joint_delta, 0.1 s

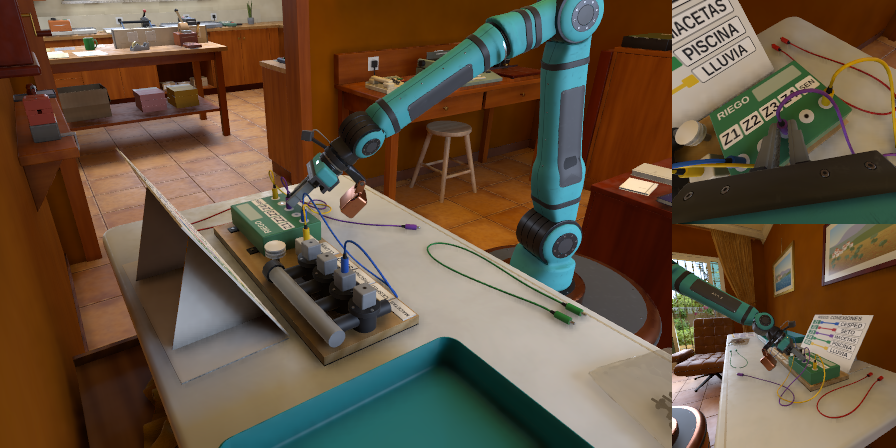R joints 0 4 117 -29 13 -146, 801 -27 95, 73 -11 -68, -16 -99 0, 12. Camera 980 999 558, -24 -86 -46, -96 27 -1

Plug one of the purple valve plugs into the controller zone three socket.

R500507504492499508488
